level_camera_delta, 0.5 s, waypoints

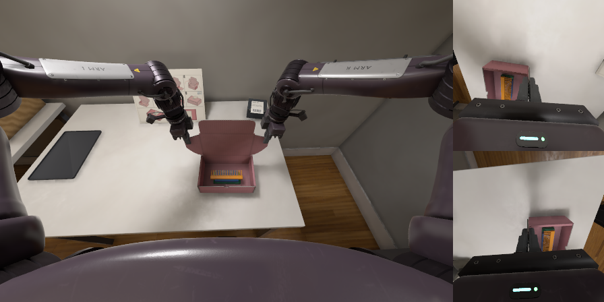R 167 496 410, -10 99 -1, 4 -1 -100, 2. L -163 496 406, 11 99 0, -7 1 100, 2. Base. Head 0 54. Camera 689, 0 82 58, 100 0 0

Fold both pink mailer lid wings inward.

R496501479501544500498 L504500485501468500498 B500500500 E502500
